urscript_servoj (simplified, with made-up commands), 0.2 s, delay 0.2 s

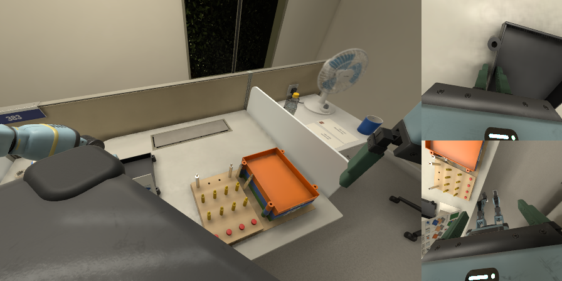R joints 113 29 -62 116 -69 115 -87, 347 -116 455, 0 0 -100, 0 -100 0, 110. L joints 103 92 -134 86 93 -42 -136, 245 645 19, 0 1 -100, 78 -63 -1, 18. Torso joints 482. Base. Head 32 44. Camera 128 44 658, 61 38 -70, 53 -85 0
right: servoj([1.9713, 0.5119, -1.0878, 2.0220, -1.2072, 1.9994, -1.5193])
right: rq_move(0)
left: servoj([1.7898, 1.6071, -2.3451, 1.5072, 1.6301, -0.7411, -2.3693])
left: rq_move(213)
set_torso([0.482])
set_base([0.000, 0.000, 0.0000])
set_head([0.5598, 0.7682])

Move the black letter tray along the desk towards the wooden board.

left: servoj([1.7900, 1.6039, -2.3435, 1.5062, 1.6305, -0.7426, -2.3672])
set_base([0.000, 0.000, -0.0001])
